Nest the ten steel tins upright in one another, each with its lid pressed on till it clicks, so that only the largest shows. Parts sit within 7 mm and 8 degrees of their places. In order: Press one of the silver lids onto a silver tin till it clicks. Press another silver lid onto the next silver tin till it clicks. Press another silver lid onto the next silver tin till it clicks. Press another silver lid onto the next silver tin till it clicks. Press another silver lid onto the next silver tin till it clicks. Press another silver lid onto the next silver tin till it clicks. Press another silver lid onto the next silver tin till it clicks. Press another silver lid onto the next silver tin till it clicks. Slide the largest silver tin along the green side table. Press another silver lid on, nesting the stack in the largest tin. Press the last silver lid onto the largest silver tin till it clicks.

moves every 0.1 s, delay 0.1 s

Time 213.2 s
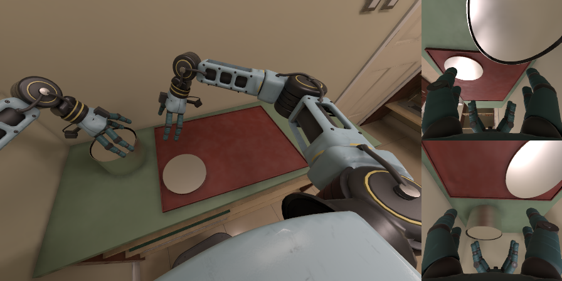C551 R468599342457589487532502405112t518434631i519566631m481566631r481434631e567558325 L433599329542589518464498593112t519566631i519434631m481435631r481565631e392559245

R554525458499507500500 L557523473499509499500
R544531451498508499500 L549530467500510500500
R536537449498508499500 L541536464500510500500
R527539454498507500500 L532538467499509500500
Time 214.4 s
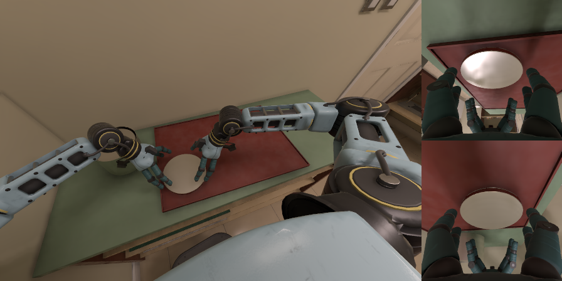C551 R491622318455589491519500402112t518434631i519566631m481566631r481434631e591564314 L460622312545589508481500598112t519566631i519434631m481435631r481565631e393570244

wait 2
R499499499
R498499499 L498500499
hold
R498500500
hold
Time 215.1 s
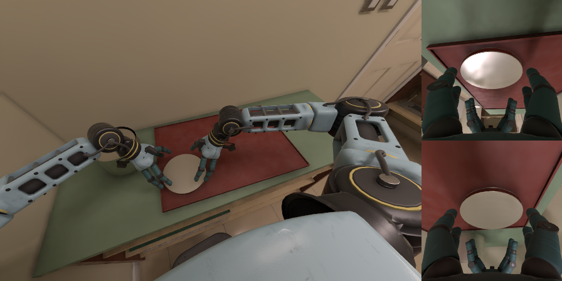C551 R491622318455589491519500402112t518434631i519566631m481566631r481434631e591564314 L459622312545589508481500598112t519566631i519434631m481435631r481565631e393570244

hold
hold
R500510499 L502510499
R501520499 L503521499
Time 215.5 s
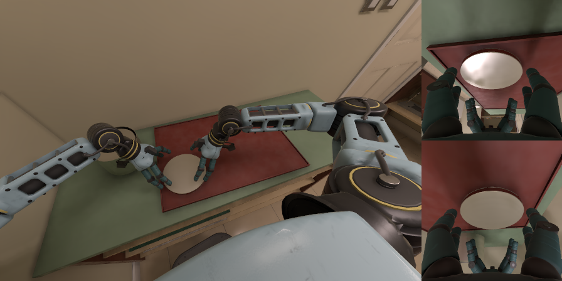C551 R491623318455589491519500402112t518434631i519566631m481566631r481434631e591564314 L459622312545589508481500598112t519566631i519434631m481435631r481565631e392570244

R501528499e496506501 L503529500
R501529499 L502529500
R500524499 L502525499
R500518499 L501518498
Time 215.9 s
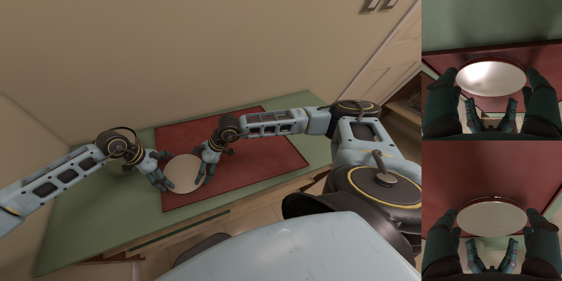C551 R491632318455589491519500402112t518434631i519566631m481566631r481434631e590566314 L460632313545589508481501598112t519566631i519434631m481435631r481565631e394574244

R500510498 L500510498
R500505499501501500500 L500504499
hold
R500500499
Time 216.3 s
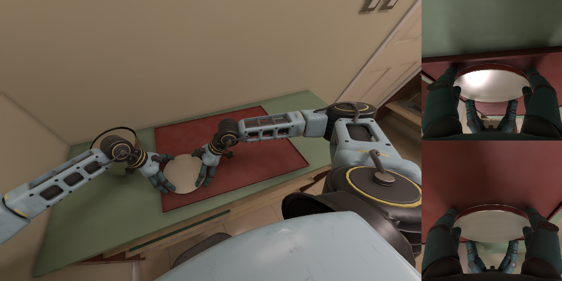C551 R491635318455589492518500402112t518434631i519566631m481566631r481434631e589567314 L460635313545589508481500598112t519566631i519434631m481435631r481565631e395575244

hold
hold
R496499498 L504500500
R492499497 L508500500
R490499497 L510500501
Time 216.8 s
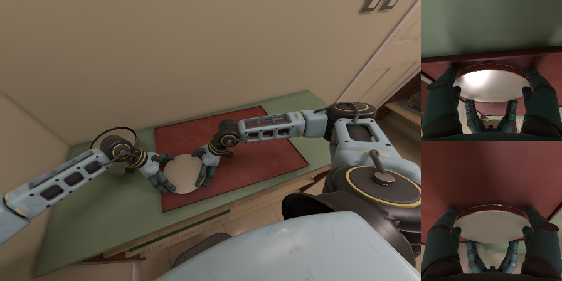C551 R490635318455589492518500402112t518434631i519566631m481566631r481434631e589568315 L461635313545589508481500598112t519566631i519434631m481435631r481565631e395575245

R491500497 L509499501
R494500498 L506499500
R495499498t500501500 Li500502500
R497496498i500499501m500498501r500502501 L503496499t499498501i500503501
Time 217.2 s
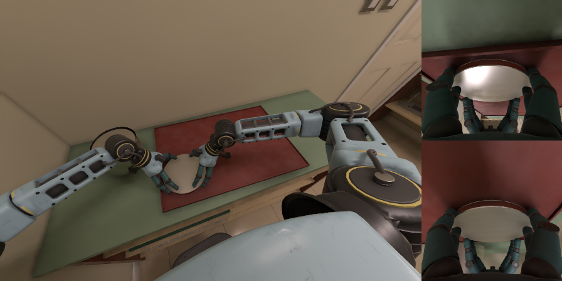C551 R488635318455589492518500402112t519433631i519568630m481566631r481434631e587568316 L463635313544589508481500598112t519567630i519432630m481435631r481565631e396575246

R497491499t500505502i500493503m500492503r500508503 L502492499i500504501
R497482500t500509503i500486505m500486504r500514504 L501482500t499497502i500507503m500505502r500496502
R495473502500499501500t499512504i500481505m500482504r500517504 L499473502t499493502i500512504m500511503r500490503
R491461507t499508503i500486504m500491502r500509502 L495461507501499500500t499491503i500514505m500513504r500488504
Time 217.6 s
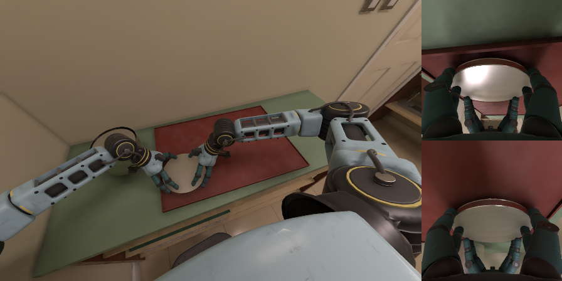C551 R488632318455589492518500402112t519434631i519568630m481557634r481443634e587567316 L463632313544589508481500598112t519568631i519432630m481437632r481564632e395574246

R486453512t499505502i500490503m500499500r500501500 L490452512t499492502i500512504m500509502r500491502
R478448519500498502500t499504501i500493502m500506498r500494498 L482447518500498501500t499494502i500511504m500503501r500497501
R471448524499497502500t499503501i500495502m500508498r500492498 L475447522500497501500
R462453527499497502500t499502501i500496502m500508498r500492498e463487519 L466451525500497501500t499495502i500509503m500498499r500502499
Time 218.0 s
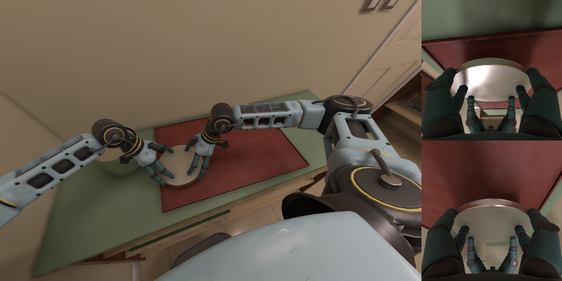C551 R483618323455589492520501402112t519434631i519568630m481554634r481446634e583564319 L459618318543590509480500598112t519567631i519433630m481446634r481554635e394567248

R454458527499497503500i500497502m500506499r500494499 L459457525500497501500t499496502i500507503m500496499r500504499e500476507
R447465524500497503500t499501501i501497501m500504499r500495499 L451464522500497501500t499495502i500508503m500498499r500502499
R442470521500497503500t499505502i501492503m500498501r500502501 L446470519500496501500t499494502i500510503m500501500r500499500
R437476517500497503500i501493503r500503501 L442475515500496502500t499495502i500508503m500499500r500501500
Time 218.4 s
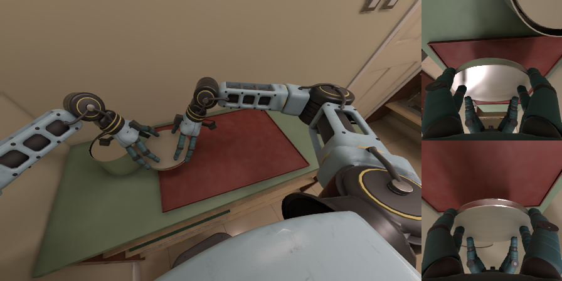C551 R470605331454588489523500403112t519433631i519569630m481561633r481439633e568560325 L445605325542590510476501597112t519567631i519432630m481444634r481557634e394560249

R435481514500497502500i501492503r500504501 L439480512t499497501i500506502m500497499r500503499
R433485511500497502500m500498500 L437484510500497502500r500504499
R432489509500498502500 L436488508i500505502m500497499
R431492507500498503500 L435491505500497501500i500506502m500499500r500501500
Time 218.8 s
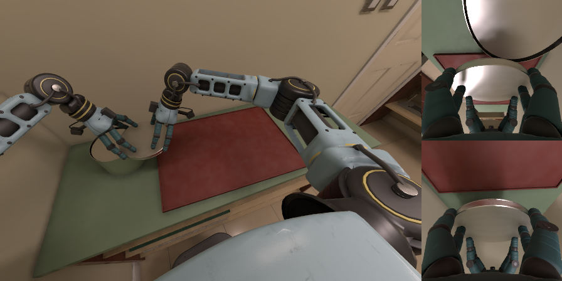C551 R450600337453587486527500404112t519434631i519568630m481557634r481442634e547558326 L425599330540591510473501596112t519567630i519432630m481442633r481559633e393557248

R432496505500498503500t499503501i501494502m500501500r500499500 L436494504t499495502i500508503m500501501r500498501
R439499503i501494502m500502500 L443499502501498501500t499494502i500509503m500503501r500497501
R449503502501499502500t499502500i501495501m500503499r500497499 L452503502501498502500t499493502i500510503m500505501r500495501
R463506500t499503501i501494502m500501499r500499499 L467506501t499492503i500511504m500505501r500495501
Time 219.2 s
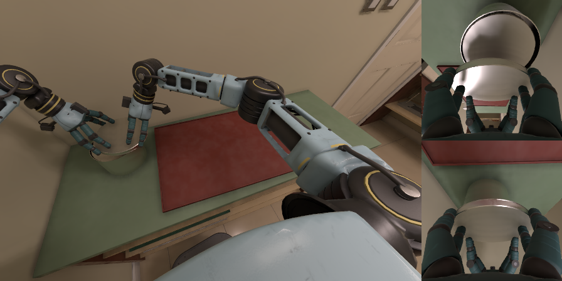C551 R429599339452586485529499404112t519433631i519569630m481558633r481442634e526557321 L405598331539591511471501596112t519567630i519433630m481443633r481558634e395555249

R477508500t499505501i501491503m500498500r500502500 L480508500t499491503i500513504m500506501r500495501
R488506499500500502500t500509503i501486505m500492502r500508502 L491506500t499492503m500504501
Rt500512504i501480506m500487503r500513503 Lt499494502i500509503m500499500r500501500
R498501498500500501500t500508503i501486505m500494502r500506502 Lt499496502i500507503m500495499r500505499
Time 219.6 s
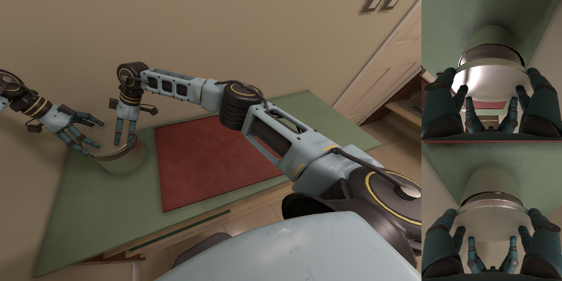C551 R422601340452586485530500405112t519434631i519568630m481555634r481445634e520558318 L398600332538592512470500595112t519567631i519433630m481448634r481553635e396555251

Rt499505502i501490503m500501500r500498500 Lt499497501i500505502m500493498r500507498
Rt499503501i501493502m500507498r500493498 Lt499496502i500507503m500496499r500503499
Rt499503501i501495502m500509498r500491497 Li500508503m500499500
R500503499t499502501i501496502m500508498 L504502499
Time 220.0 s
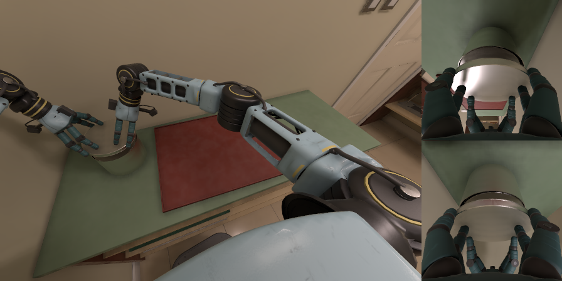C551 R421602339451586485530500405112t519434631i519568630m481554634r481445635e519558318 L397600332537592512470500595112t519567631i519432630m481443633r481558634e396555251

R501510499500500502500t499502501i501496502r500495499 L504509499500500501500t499496501i500506502m500499500r500501500
R501515499i501496502m500503499r500497499 L505515499t499497501i500505502m500497499r500503499
R501517498t499503501i501492503m500499500r500501500 L504517500i500504502
R501515498t499506502i501488504m500494501r500506501 L504515500i500505502m500499500r500501500
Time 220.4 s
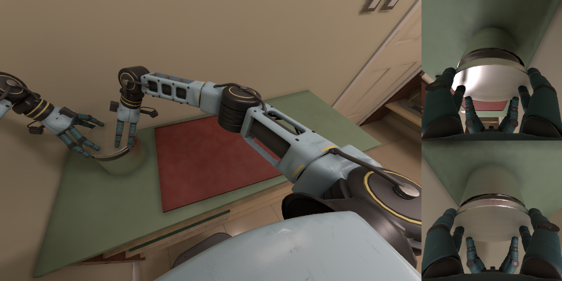C551 R421605340451586485530501405112t519433631i519569630m481560633r481439633e520560318 L398603332536592512470500595112t519567630i519432630m481441633r481559633e396557250

R501511498i501488504r500506502 L504511499t499496501i500507502m500501500r500499500
R500506498t499505502i501491503m500497501r500503501 L503506499i500506502m500501500r500499500
R498502498t499503501i501493502m500502500r500499500 L502503498
R497500497t499502501i501495502m500504499r500496499 L500501498t499493502i500510503m500504501r500496501
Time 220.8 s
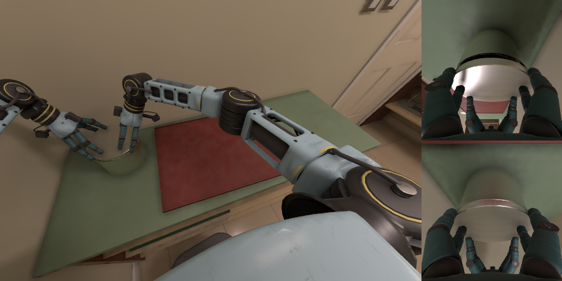C551 R421609339450586485530501405112t519434631i519568630m481555634r481444634e520561317 L398607332536592512470500595112t519567630i519432630m481442633r481559633e396558250

R496499497i501496502m500505499r500495499 L499500498t499489504i500516505m500510503r500490503
R495499497500500500500t499505502i501490504m500498501r500501501 L498501498501500499500t499487504i500519505m500514503r500486503
R496500497500500498500t499507502i501488504m500495501r500505501 L499502498501500497500t499491503i500514504m500506501r500494501
R496500497501500496500t499505502i501489504m500496501r500505501 L500505498502500495500t499494502i500510503m500497499r500503499
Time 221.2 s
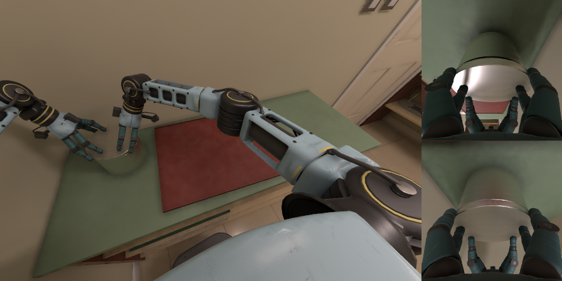C551 R420609339451586485530500405112t519434631i519568630m481558634r481442634e518561316 L396607331537592512469500595112t519566631i519434631m481450635r481550635e395558250

R496500496502500495500i501490503r500502500 L500506498502500494500t499496501i500507502m500492498r500510497
R496501496502500496500t499503501i501492502m500502499r500498499 L500506499502500495500t499497501i500505502m500490498r500509498
R497501497t499503501i501493502m500504499r500496499 L501505499t499498501i500504501r500507498
R498502497t499502501i501493503r500496499 Li500503502m500495499r500505499
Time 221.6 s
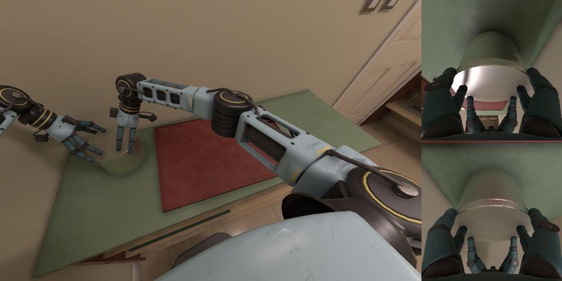C551 R419609339455588486530500405112t519434631i519569629m481556634r481444634e514560314 L395609331541590513469500595112t519566630i519433630m481443634r481558633e395560250

Rt499504502i501490504m500500501r500500501 Lt499499501i500503501m500496499r500504499
Rt499507502i501486505m500495501r500505501 Li500503501m500497499r500503499
Ri501487505r500505501 L502500499i500502501r500503499
Rt499506502i501487505 Lt499496502i500507503m500504501r500497501
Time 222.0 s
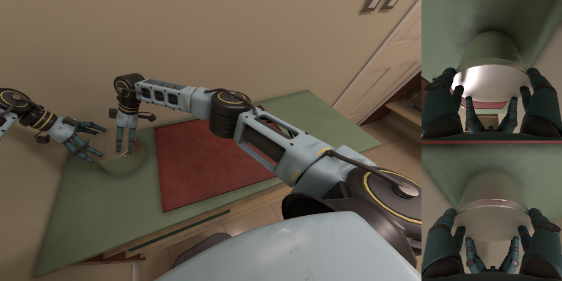C551 R419610339456589486530500405112t519434631i519569630m481556634r481444634e513560314 L395610331542590514469500595112t519567631i519432630m481439633r481562632e395560250

Rt499505502i501488504m500499500r500501500 Lt499493502i500511504m500508502r500492502
Rt499502501i501492503m500505499r500496499 L502500499t500494502i500510504m500507502r500493502
R499505498i501494502m500507498r500494498 L503504499i500509503m500503500r500496501
R500509498i501493502m500505499r500495499 L503508500t499497501i500507502m500499499r500501499
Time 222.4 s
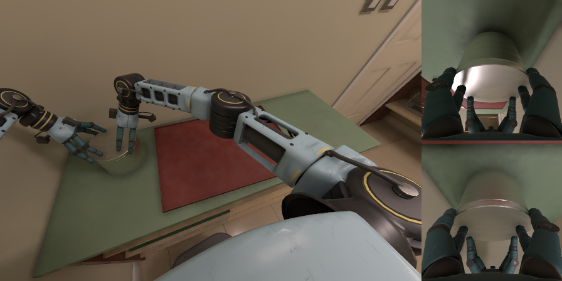C551 R419610339456589486530500405112t519433631i519569630m481555634r481445634e513560314 L395610331542590514469500595112t519566631i519433631m481445634r481556634e395560250

R500512499t499504501i501491503m500501500r500499500 L503511500t499498501i500505502m500496499r500503499
R500511499t499505502i501489504m500498501r500502501 L503511500i500504502m500495499r500505499
R499512499t500508503i501484506m500493502r500507502 L503512500t500499501i500504502
R499513499t500512504i501478507m500486503r500513503 L502512500t500499500i500503501m500495498r500504499
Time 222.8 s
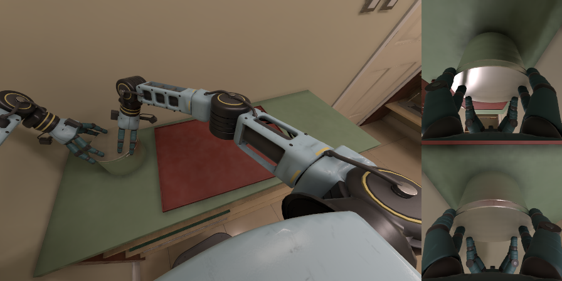C551 R419612340455588486530501405112t519433630i519569629m481559633r481441633e513561314 L395612332542589514469500595112t519566631i519433631m481444633r481560633e396561252

Rt500514504i500479506m500485503r500515503 L502512500m500494498
Rt500512504i500481506m500487503r500513503 L502512501r500502499
Rt500509503i500486505m500492502r500508502 Lt499498501
Rt500507503i500489504m500495501r500505501 Lt499495502i500506502m500496500r500497501
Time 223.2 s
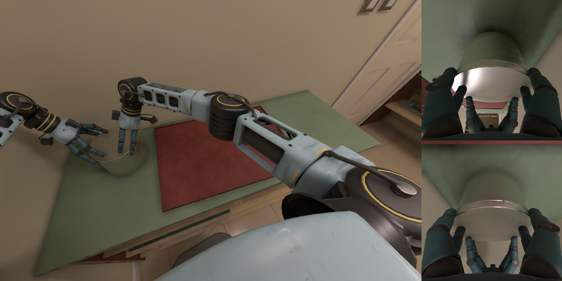C551 R419612340455588486530500405112t519434631i519569630m481558633r481442633e512561315 L395612332544589513469501595112t519568630i519433631m481445633r481562632e397561254

Rt499506502i500491503m500497501r500503501 Lt499494503i500508503m500499501r500495502
Rt499505502i500493503m500499500r500501500 Lt499494502i500507502m500498500r500496501
R501510500t500502501i500496501r500501500 L498509501t500497501i500503501m500499500r500498500
R506505502t501500500i500499500m500500501r500500501 L493504499t500500499i500499500m500500499r500500499
R512499504t500498499i500502499m500502500r500498500 L489498497t500503499i500498499m500498500r500503500
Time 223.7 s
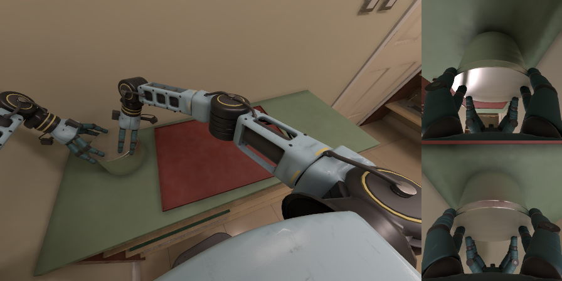C551 R419612340454588486531500405112t519432630i519569629m481558633r481441633e513561315 L395612332544589513469501595112t519568630i519433631m481445633r481562632e397561254

R517492506501501498500t500497498i500504498m500504499r500497499 L486491496t500504498i500497498m500496500r500504499
R521481506t500498498i500502499m500503499 L490480497t500502499
R523468505t500499499r500498499 L498468498i500498499m500494500r500503499
R526456505m500506498r500494498 L506456499m500492498r500503499
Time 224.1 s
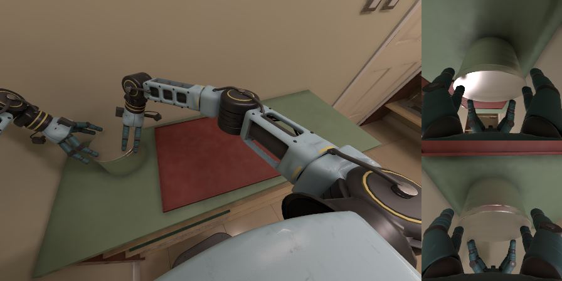C551 R426607341456589487529500404112t519430629i519571628m481562633r481438632e522559318 L392608330543589514469500595112t519570629i519431629m481440633r481566631e396558250

R528448506m500507497r500493497 L512447501m500492497r500503498
R529445508t499500500i500499500 L518445504t499500500m500494497
R530447509m500504498r500496498 L522447506m500496498r500502499
R527455508 L521455506
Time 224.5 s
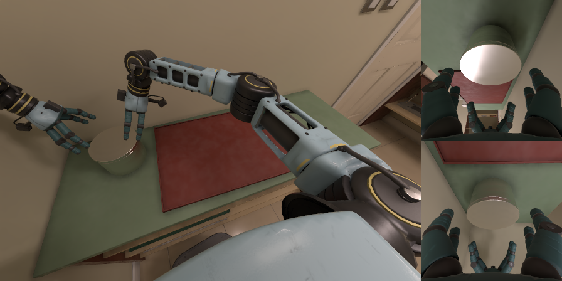C551 R434591344455589487529501404112t519430629i519570628m481568630r481432630e529553323 L396591332542590514469500595112t519570629i519430629m481432630r481568629e396552251

R521466506m500502499r500498499 L518466504
R514478504 L513478502
hold
hold
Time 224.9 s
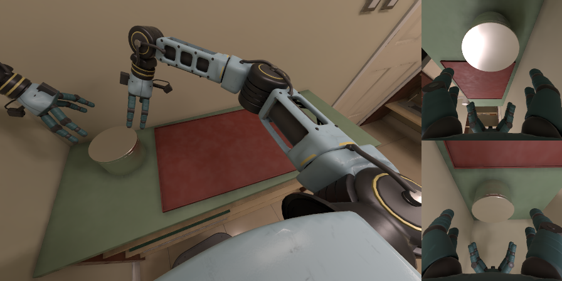C551 R439582346456589487530501404112t518430629i519570628m481570629r481430629e533549324 L400582333542590514469500595112t518570629i519430629m481431629r481569629e397548253

L502499499
R501499499
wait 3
R502500499 L502500498
L503500498
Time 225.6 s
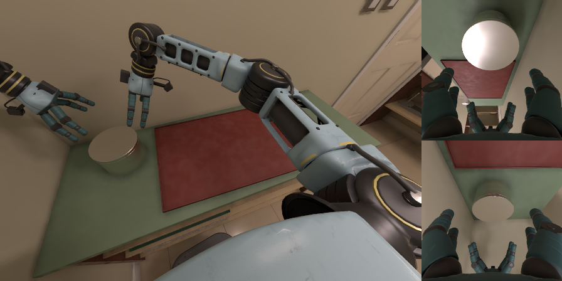C551 R439582346456589487530500405112t518430629i519570628m481570629r481430629e533549324 L401582333542590514469500595112t518570629i519430629m481431629r481569629e398548253

R503500499
hold
hold
hold
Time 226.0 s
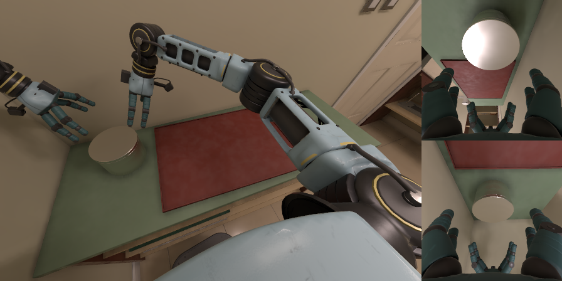C551 R439582346456589487530500404112t518430629i519570628m481570629r481430629e534549324 L401582333542590514469500595112t518570629i519430629m481431629r481569629e397548253

hold
hold
hold
hold
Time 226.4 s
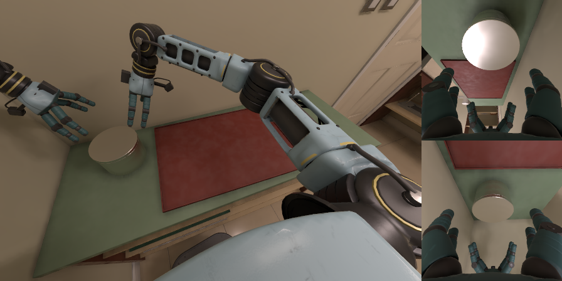C551 R440582346456589487530500404112t518430629i519570628m481570629r481430629e534549324 L401582333542590514469500595112t518570629i519430629m481431629r481569629e397548253

hold
hold
hold
hold
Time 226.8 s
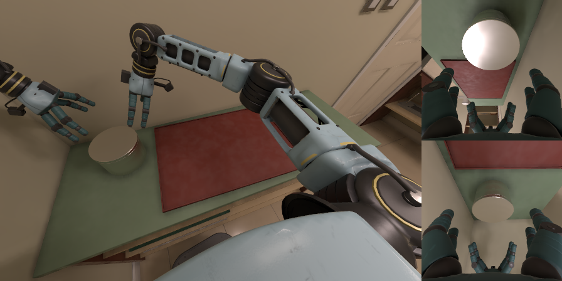C551 R439582346456589487530500404112t518430629i519570628m481570629r481430629e534549324 L401582333542590514469500595112t518570629i519430629m481431629r481569629e397548253

done
